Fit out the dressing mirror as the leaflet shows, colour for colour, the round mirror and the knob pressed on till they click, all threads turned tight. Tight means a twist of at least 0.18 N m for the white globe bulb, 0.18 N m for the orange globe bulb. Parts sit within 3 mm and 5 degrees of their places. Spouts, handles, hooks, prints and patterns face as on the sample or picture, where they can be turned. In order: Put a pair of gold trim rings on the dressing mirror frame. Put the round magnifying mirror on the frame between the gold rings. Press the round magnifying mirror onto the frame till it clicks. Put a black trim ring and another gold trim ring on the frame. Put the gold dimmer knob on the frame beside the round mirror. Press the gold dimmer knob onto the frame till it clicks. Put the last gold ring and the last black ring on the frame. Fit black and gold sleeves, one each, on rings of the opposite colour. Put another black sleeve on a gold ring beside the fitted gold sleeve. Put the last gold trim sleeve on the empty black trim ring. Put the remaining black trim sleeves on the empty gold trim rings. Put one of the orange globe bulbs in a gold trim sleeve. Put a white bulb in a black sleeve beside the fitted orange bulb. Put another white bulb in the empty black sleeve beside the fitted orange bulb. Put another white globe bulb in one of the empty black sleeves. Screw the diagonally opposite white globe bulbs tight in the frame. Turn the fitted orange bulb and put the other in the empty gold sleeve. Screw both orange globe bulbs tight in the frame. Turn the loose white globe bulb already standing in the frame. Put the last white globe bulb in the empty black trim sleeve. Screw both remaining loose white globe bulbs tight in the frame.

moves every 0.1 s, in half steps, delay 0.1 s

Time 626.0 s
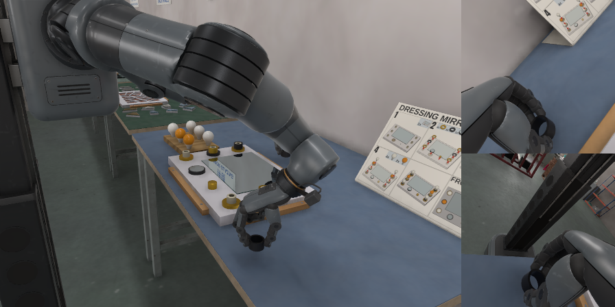C522 R515615416497600501402497518028t516522624i525566625m506566625r487540559e500521356 L548616549503600501401503486027t517478623i525434625m506435624r487460559e430559544

R480474591e528512540 L399484498498504501500
R481476593r500501499 L398484498r500499499
R479476593 L399484498
R477476594 L398484498499504502500
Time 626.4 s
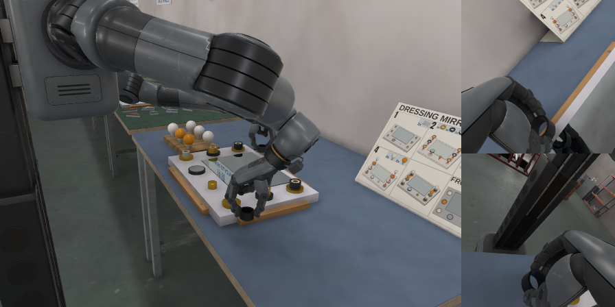C522 R511609437497600500402497518028t516522624i525566625m506566625r487542557e506524365 L526612549503600501401503487027t517478623i525434625m506435624r487458557e407562551

R476476592 L398486498
R480480589 L398486498
R482484582e521512559 L399486496498502501500
R485494563 L401484497498504501500
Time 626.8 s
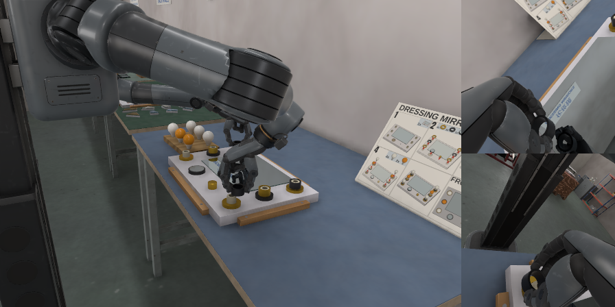C522 R506605456497600500402497518028t516522624i525566625m506566625r487542557e511528378 L504609549503600501401503489027t517478623i525434625m506435624r487458557e386559555

R488502545 L399484498
R494502523 L397486496499504502500
L401486497
R500500500 L403488496500502500500
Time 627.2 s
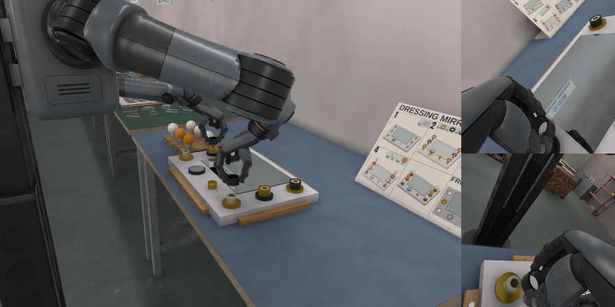C522 R504604465497600500402497518028t516522624i525566625m506566625r487542557e512530382 L482605548503600500400503492027t517478624i525434625m506435624r487458557e364549555

L412492496500502500500
L431500499
R502500499499500498500 L452506501499502502500
R502500499 L475506501
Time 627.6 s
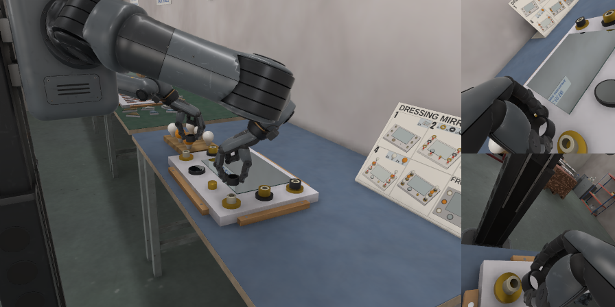C522 R504604465497600501402497518028t516522624i525566625m506566625r487542557e512530382 L465604548503600500400503493027t517478623i525434625m506435624r487458557e350539552

hold
hold
hold
R497510488 L500512494
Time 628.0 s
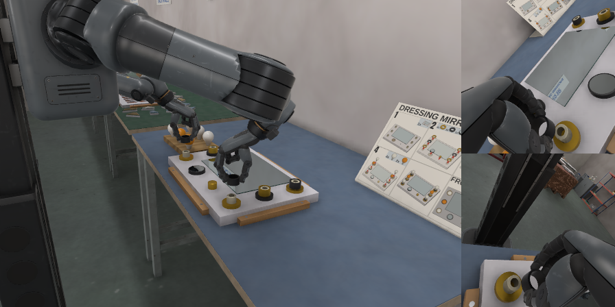C522 R504604465498600500402498518028t516522624i525566625m506566625r487542557e512530382 L463605548502600500400502493027t517478623i525434625m506435624r487458557e349538552

R494520479 L502522485501500502500
R494522479 L503524482
R498522484 L504522486
R499520490 L502520493
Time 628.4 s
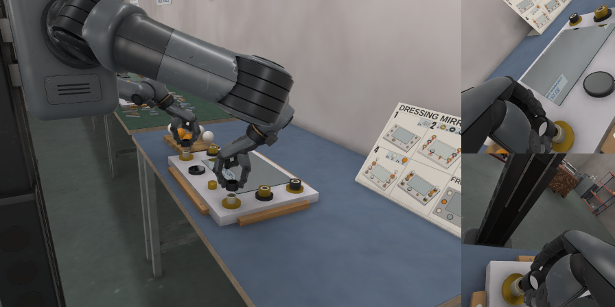C522 R503608461498600500402498518028t516522624i525566625m506566625r487542557e511531380 L463609545501600500400501493027t517478623i525434625m506435624r487458557e351543550

R499516496 L499518498
R498512501 L500514500
R498512501 L500512500
R500516500 L500516500
